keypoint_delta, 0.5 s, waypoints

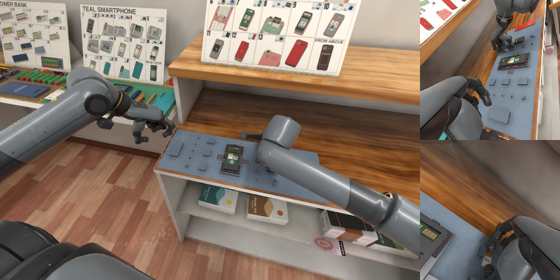R 194 507 443, 0 100 0, 31 0 95, 9, tips 17 27 108, 25 62 109, 6 44 69, -13 41 62. L -165 398 403, -1 100 0, -86 -1 -52, 25, tips 17 -18 108, 27 -75 109, 6 -44 75, -13 -40 67. Base. Camera 506, 0 71 70, 100 0 0

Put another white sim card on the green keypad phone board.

R501481498507500504504500496t500501499i500497499m500500500r500500500 L500500500t500500500i500500500m500500500r500500500 B500500500
